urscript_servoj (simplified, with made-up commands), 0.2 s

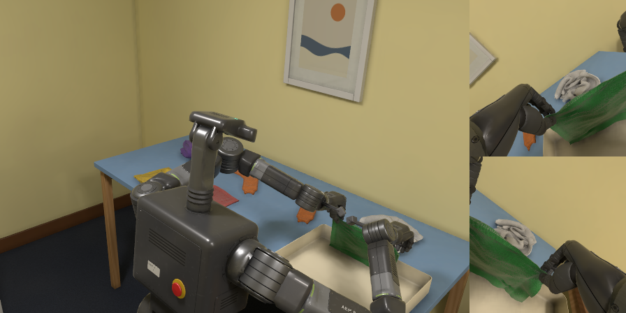R joints 54 44 -37 104 -155 65 -140, 640 -266 903, 41 0 -91, 91 0 41, 0, tips 17 34 124, 22 50 125, 5 48 126, -12 47 122, -27 49 110. L joints 108 6 -108 85 37 -71 98, 636 -59 920, 41 0 -91, -91 0 -41, 1, tips 17 -35 125, 22 -52 126, 6 -50 126, -12 -47 122, -28 -49 109. Torso joints 209. Base. Camera -591 -732 1721, 66 64 -40, 71 -71 3
right: servoj([0.9386, 0.7739, -0.6406, 1.8082, -2.6966, 1.1285, -2.4430])
right: rq_move(255)
right: set_thumb([0.017, 0.034, 0.124])
right: set_index([0.022, 0.050, 0.125])
right: set_middle([0.005, 0.048, 0.126])
right: set_ring([-0.012, 0.047, 0.122])
right: set_little([-0.027, 0.049, 0.110])
left: servoj([1.8768, 0.1003, -1.8866, 1.4886, 0.6531, -1.2306, 1.7097])
left: rq_move(252)
left: set_thumb([0.017, -0.035, 0.125])
left: set_index([0.022, -0.052, 0.126])
left: set_middle([0.006, -0.050, 0.126])
left: set_ring([-0.012, -0.047, 0.122])
left: set_little([-0.028, -0.049, 0.109])
set_torso([0.209])
set_base([0.000, 0.000, 0.0000])

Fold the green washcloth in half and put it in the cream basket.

right: servoj([0.8820, 0.8232, -0.6256, 1.9008, -2.7076, 1.1475, -2.4005])
right: set_thumb([0.019, 0.065, 0.110])
right: set_index([0.018, 0.030, 0.116])
right: set_middle([0.005, 0.039, 0.121])
right: set_ring([-0.012, 0.048, 0.122])
left: servoj([1.8800, 0.1101, -1.8985, 1.5675, 0.6384, -1.2788, 1.7608])
left: rq_move(255)
left: set_thumb([0.019, -0.068, 0.110])
left: set_index([0.018, -0.031, 0.116])
left: set_middle([0.005, -0.040, 0.121])
set_base([0.000, 0.000, -0.0002])
